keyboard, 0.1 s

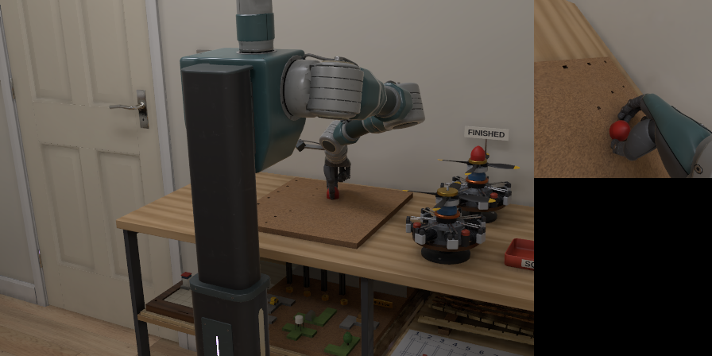R 164 661 1923, 0 100 1, 11 -1 99, 39, tips 15 19 124, 24 73 125, 6 74 125, -10 40 66, -21 39 60. Base. Camera 695, -1 30 95, 100 5 0

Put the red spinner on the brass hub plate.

> f1 x8 thumb 0 1 0 index 0 -2 0 middle 0 -2 0
